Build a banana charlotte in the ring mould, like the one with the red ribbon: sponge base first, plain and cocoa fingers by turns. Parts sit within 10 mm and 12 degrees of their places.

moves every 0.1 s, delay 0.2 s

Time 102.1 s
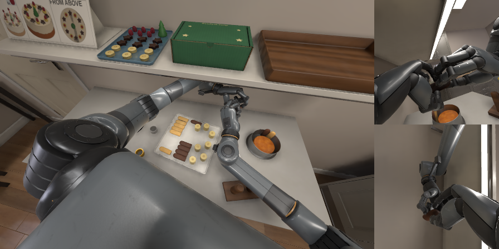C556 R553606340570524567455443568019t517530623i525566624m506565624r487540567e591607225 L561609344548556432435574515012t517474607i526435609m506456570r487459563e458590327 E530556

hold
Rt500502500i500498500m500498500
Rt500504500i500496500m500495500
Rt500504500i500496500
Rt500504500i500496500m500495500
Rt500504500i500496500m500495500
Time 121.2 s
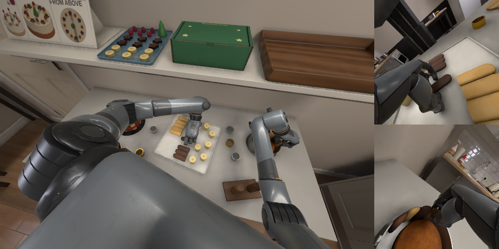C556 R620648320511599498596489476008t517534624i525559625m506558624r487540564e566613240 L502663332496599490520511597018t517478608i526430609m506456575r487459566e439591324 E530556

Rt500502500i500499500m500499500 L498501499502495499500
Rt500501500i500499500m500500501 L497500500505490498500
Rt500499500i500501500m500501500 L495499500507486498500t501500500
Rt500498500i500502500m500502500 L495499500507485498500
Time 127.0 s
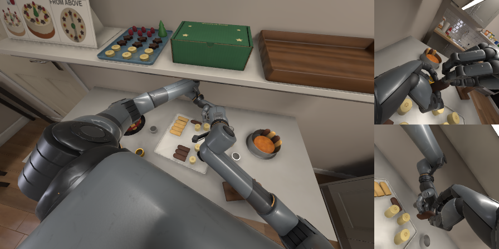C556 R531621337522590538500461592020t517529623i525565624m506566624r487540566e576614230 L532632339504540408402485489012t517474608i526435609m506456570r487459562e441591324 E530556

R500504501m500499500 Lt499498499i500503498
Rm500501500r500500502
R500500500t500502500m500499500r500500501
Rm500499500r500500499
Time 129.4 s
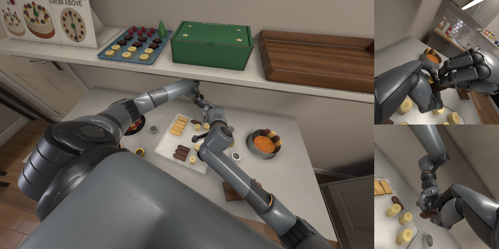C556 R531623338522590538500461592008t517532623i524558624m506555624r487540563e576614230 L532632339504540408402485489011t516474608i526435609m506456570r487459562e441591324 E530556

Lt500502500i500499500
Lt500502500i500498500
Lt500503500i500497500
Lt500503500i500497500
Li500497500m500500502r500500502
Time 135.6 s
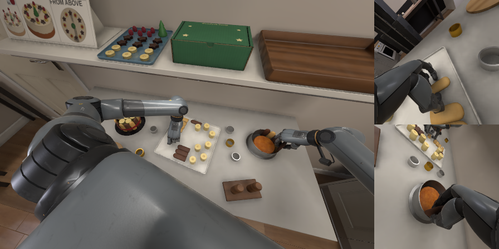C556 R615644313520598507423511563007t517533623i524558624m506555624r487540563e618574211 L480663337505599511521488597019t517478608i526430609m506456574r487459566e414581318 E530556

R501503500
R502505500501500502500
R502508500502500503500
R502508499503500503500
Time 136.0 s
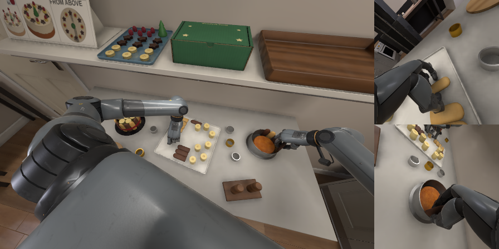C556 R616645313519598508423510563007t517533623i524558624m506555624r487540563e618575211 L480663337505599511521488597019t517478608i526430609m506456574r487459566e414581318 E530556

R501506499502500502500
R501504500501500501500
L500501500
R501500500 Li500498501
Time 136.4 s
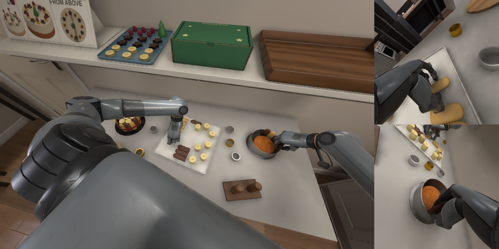C556 R616647313516598511423506563006t517533623i524558624m506554624r487540563e617577210 L480663337505599511521488597019t517478608i526430609m506456574r487459566e414581318 E530556

hold
hold
hold
Rt501501500i500499500
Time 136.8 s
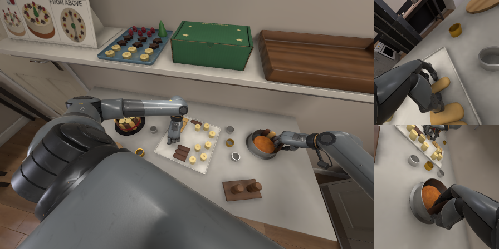C556 R616647313516598511423505563006t517533623i524558624m506554624r487540563e617577210 L480663337505599511521488597019t517478608i526430609m506456574r487459566e414581318 E530556

Rt500499500i500499500
Ri500501500m500501500
Rt500498500i500502500m500502500
Rt500498500i500503500m500503500
Rt500497500i500503500m500503500
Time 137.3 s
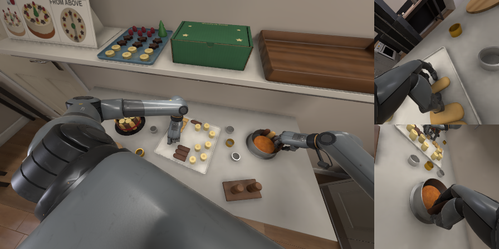C556 R616647313516598511423505563009t517532623i525559625m506555624r487540563e617577210 L480663337505599511521488597019t517478608i526430609m506456574r487459566e414581318 E530556

Rt500499500i500503500m500506500r500500501
Rm500506501r500500502
Rr500500502
Ri500501500r500500502
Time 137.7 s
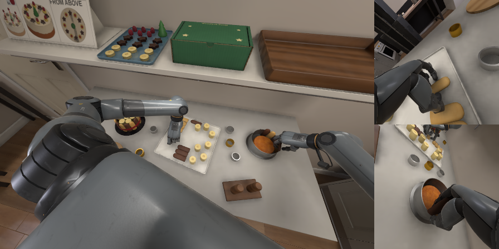C556 R616647313516598511423505563015t517530623i525563625m506561624r487540564e617577210 L480663337505599511521488597019t517478608i526430609m506456574r487459566e414581318 E530556

R499496500m500501500
R499490501
R500486501
R499487500
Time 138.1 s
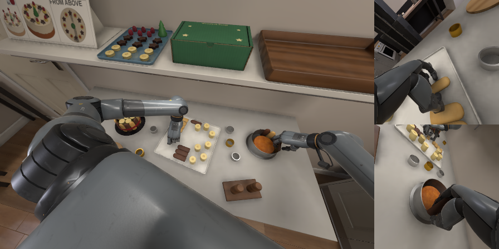C556 R616645313516598511423505563017t517530623i525564625m506563624r487540566e617576210 L480663337505599511521488597019t517478608i526430609m506456574r487459566e414581318 E530556

R499492500
R500497500
hold
hold
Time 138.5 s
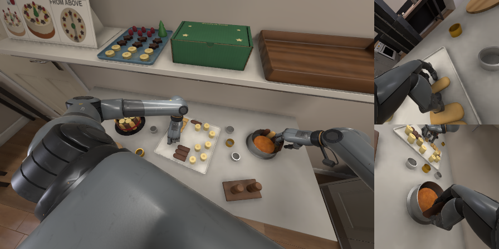C556 R616642313516598511423505563017t517530623i525564625m506563624r487540566e618574209 L480663337505599511521488597019t517478608i526430609m506456574r487459566e414581318 E530556

hold
Rt500504500i500495500m500495500
Li500498501
Ri499494500m500495500
Rt500503501i499494500m500495500
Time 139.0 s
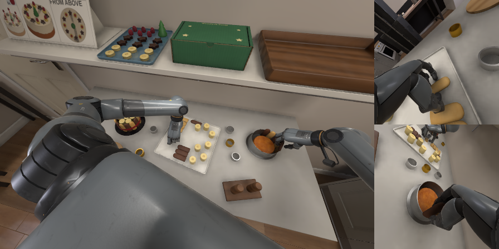C556 R616642313516598511423505563012t517532623i525561625m506561625r487540566e618574209 L480663337505599511521488597019t517478608i526430609m506456574r487459566e414581318 E530556

Rt500498500i500499499m500495500
Ri500500499m500495500
Rt501504499i500497499m500500499
Rt501507499i500495500m500500499r500500499
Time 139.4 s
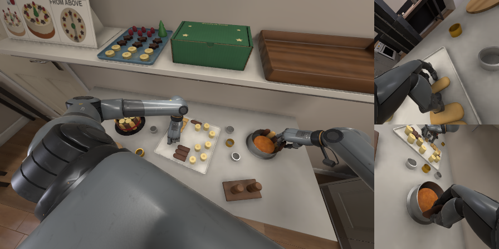C556 R616642313516598511423505563008t516531624i524558624m506554625r487540566e618574209 L480663337505599511521488597019t517478608i526430609m506456574r487459566e414581318 E530556

Rr500500498
Rt500504499r500500497
hold
Rr500501498
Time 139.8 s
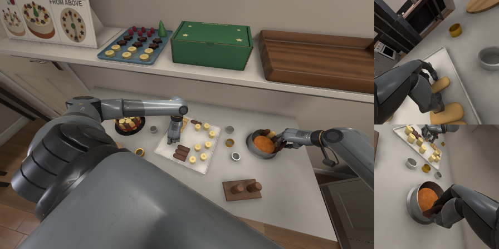C556 R616642313516598511423505563006t517534624i524557626m506555624r487540565e618574209 L480663337505599511521488597019t517478608i526429609m506456574r487459566e414581318 E530556

hold
hold
R500501500
hold
R500502500
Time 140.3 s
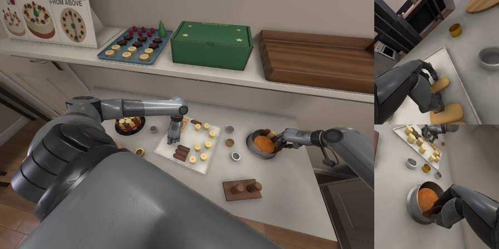C556 R616642313516598511423505563006t516533624i524557626m506555624r487541562e618574209 L480663337505599511521488597019t517478608i526429609m506456574r487459566e414581318 E530556

hold
R501502500
hold
R501503499
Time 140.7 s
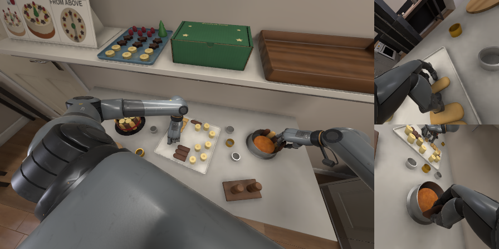C556 R616642313516598511423505563006t516533623i524557626m506555624r487541562e618575209 L480663337505599511521488597019t517478608i526429609m506456574r487459566e414581318 E530556

hold
R500503500
R500503500
hold
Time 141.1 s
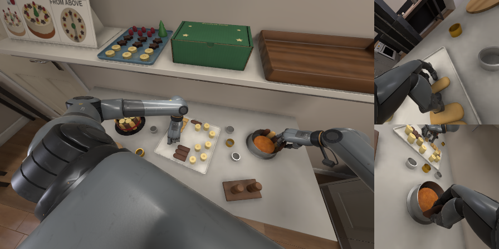C556 R616642313516598511423505563005t516534623i524557626m506555624r487541562e618575209 L480663337505599511521488597019t517478608i526429609m506456574r487459566e414581318 E530556

R501504499
R501506499
R500507499
R500507500t502504500
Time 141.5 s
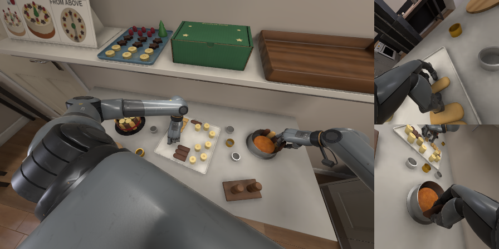C556 R616643313516598511423505564005t516534623i524557626m506555624r487541562e618575210 L480663337505599511521488597019t517478608i526429609m506456574r487459566e414581318 E530556

R500508500
R500508499
R500507499
R500507499
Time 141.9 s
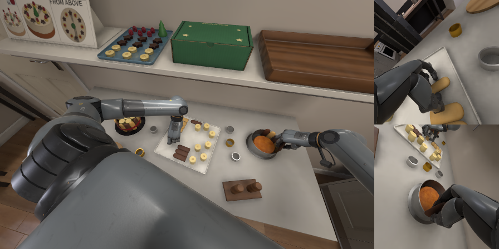C556 R616645313516598511423505563005t516534624i524557626m506555624r487541562e617576210 L480663337505599511521488597019t517478608i526429609m506456574r487459566e414581318 E530556

hold
hold
hold
Li500498501
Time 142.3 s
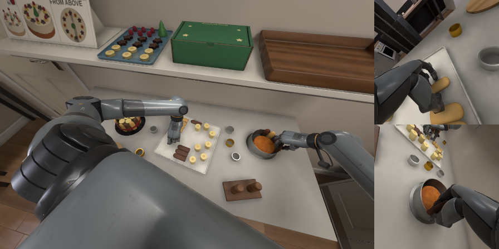C556 R616647313516598511423505563005t516534624i524557626m506554624r487541562e617577210 L480663337505599511521488597019t517478608i526429609m506456574r487459566e414581318 E530556

hold
hold
Rt501502499i500498499 L500502501494493502500t500495499i499504500
Rt500499500i500499500 L500503502488487504500t500495500
Ri500501500m500501500 L501503502491490503500i499505500
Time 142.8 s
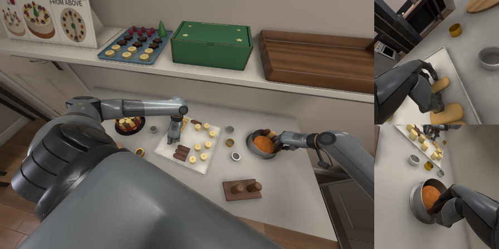C556 R616647313516598511423505563005t516534624i524557626m506554624r487541562e617577210 L480663337503600508517492598018t517477608i526430609m506456574r487459566e415582318 E530556

Rt500498500i500502500m500502500 Lt501498500i500505500
Rt500498500i500503500m500503500 Lt501502500i500505500
R500499501t500497500i500503500m500504500 Li500501499
R500492500t501493500i501509500m500509501r500500502 Lm500500498r500500498
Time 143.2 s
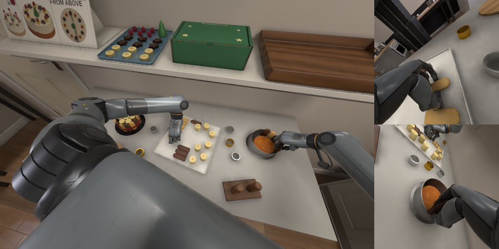C556 R616647313516598511423505563009t516532624i525559626m506556624r487541562e617577210 L480664337500600500508500600012t517474607i526435609m506456574r487459566e417583318 E530556

R499485500t501493500i501509499m500511501r500499503 Lm500500497r500500497
R496481500r500499503 Lt500498500i500502500m500500497
R491481499 Lm500500498r500500498
R480483496t500500499r500500501e503490491 L500500500m500500498
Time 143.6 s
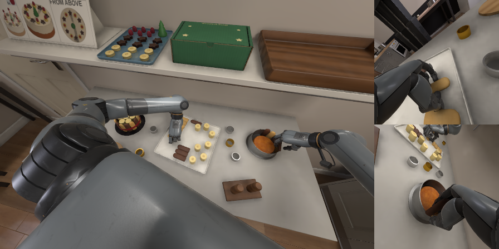C556 R616643313516598511423505564025t517525624i525568625m506566625r487541565e618575209 L480664337500600500508500600013t517475607i526435608m506456572r487459564e417583319 E530556

R469486493r500500501e503490490 L500497500
R462486491i500499500 L500489500
R458485491 L500480500t500498499
R457484491500497501500 L502478498500499501500
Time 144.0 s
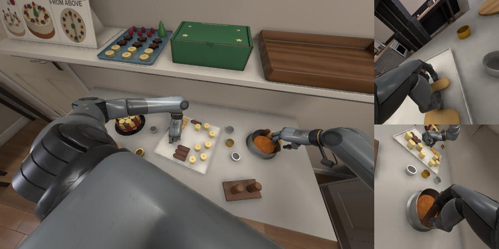C556 R606636311516598511423506563027t517525623i526569625m506568625r487540566e619571205 L480663337500600500508500600011t517474608i526436609m506456570r487459563e416583319 E530556

R458485490498492501500 L507480496500497504500i500502499
R458485491496482499500 L521482489499493511500i500502500
R457485492494472498500 L535483481498489518500
R458485493492466498500 L547482475496485524500
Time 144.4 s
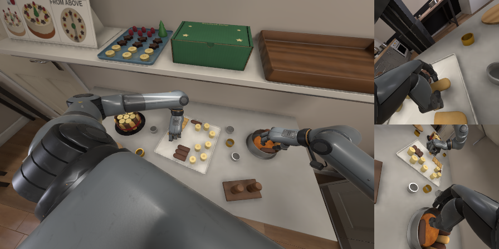C556 R585628306515598510415508552027t517525623i525568625m506568625r487540566e620569206 L484653334492600500503500600010t517473607i526436609m506456570r487459563e418581321 E530556

R458485492491463497500 L552481472494483527500e557506522
R457484492492462495500 L553480471492483527500e561493524
R456484491494462494500 L552480472491482527500e561494516
R455483490495462493500 L551480472489481526500e559502505
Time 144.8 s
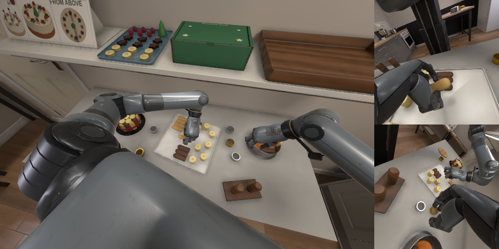C556 R566622302516598507401516500027t517525623i525568625m506568625r487540566e618570221 L504644322457589486478505598010t517473607i525436609m506456570r487459563e441583329 E530556

R457484490495463493500 L550482472487482525500e555507497
R458485491496464493500 L550482472485482524500e552508492
R463487492498468493500 L548482473484482523500e546507488
R474490494499478495500 L546482474484483521500
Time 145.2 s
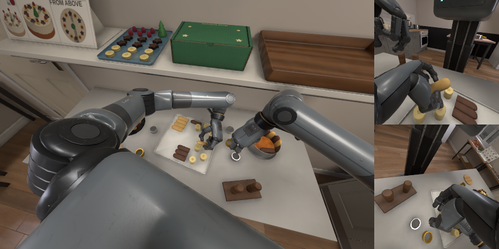C556 R550615299521597511416524452027t517525623i525568625m506568625r487540566e612568242 L523636310436566461454508588010t517473607i525436609m506456570r487459563e466585329 E530556

R486495496499488497500 L541485476484484518500
R494498497500495499500 L530490482488488512500
L516495490493493506500
L506498497497497503500
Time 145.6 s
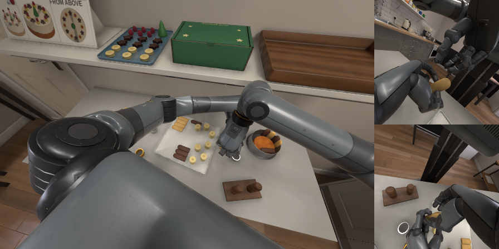C556 R540612297524596516435528429027t517525623i525568625m506568625r487540566e608567251 L542628298433533433432509573010t517473607i525436609m506456570r487459563e481588322 E530556

hold
hold
hold
L500500499
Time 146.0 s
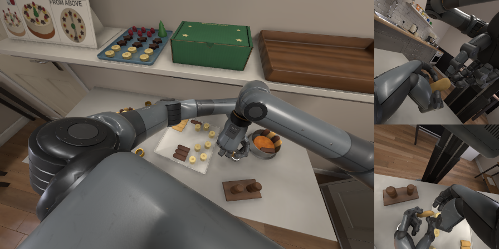C556 R540612297524596517435528430027t517525623i525568625m506568625r487540566e608567251 L545627296434528430429509570010t517473607i525436609m506456570r487459563e482588321 E530556

hold
R500500500499499500500t500501501i500497500m500497500
R499501500497495500500t500504501i500496500m500496500
R498502500495490499500t500500501i500499500m500499500
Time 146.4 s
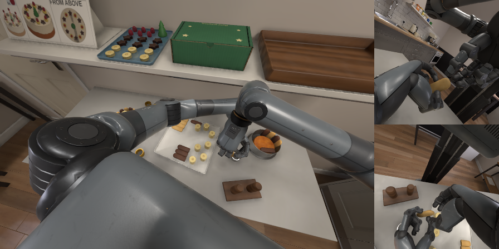C556 R540612297524596516435528429026t517525623i525568625m506568625r487540566e607567251 L545627296435528430429509570010t517473607i525436609m506456570r487459563e481588322 E530556

R498502499494486498500t500504499i500497499m500498499r500500499e493486515
R498504499493485498500t500502500i500499500m500499500r500500501e494475517
R501508500495490499500t500502500e497479511
R505512500498496500500r500500501e499493503
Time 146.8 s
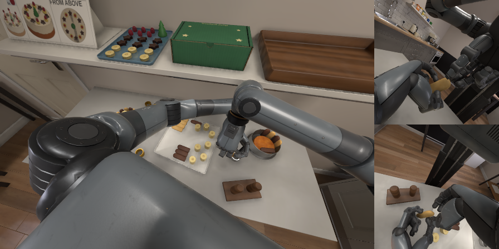C556 R540613296523596513448523418020t517528624i525565624m506565624r487540566e605562257 L544627296435528430429509570010t517473607i525436609m506456570r487459563e481588321 E530556

R507512499e502502497
R505509499e502503497
R502505499500500500500
hold
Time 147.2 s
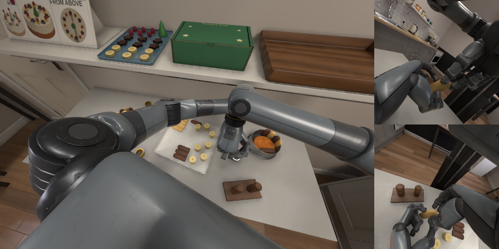C556 R542618296523597511453521414019t517529624i525564625m506565625r487540567e605560257 L544627296435528430429509570010t517473607i525436609m506456570r487459563e481588322 E530556

hold
hold
hold
Rt500504500i500497500m500497500
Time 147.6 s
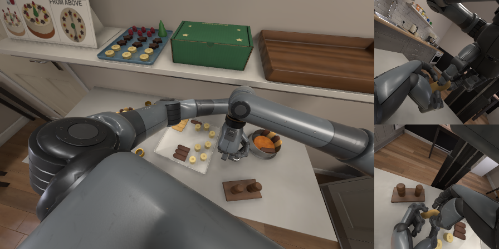C556 R542618296523597511453521414019t517529624i525564625m506565625r487540567e605560257 L545627296435528430429509570010t517473607i525436609m506456570r487459563e481588322 E530556

Rt500506500i499495500m500495500
Rt500506500i499494500m500495500
Rt500506500i499494500m500494500
Ri499494500m500494500 L500500500
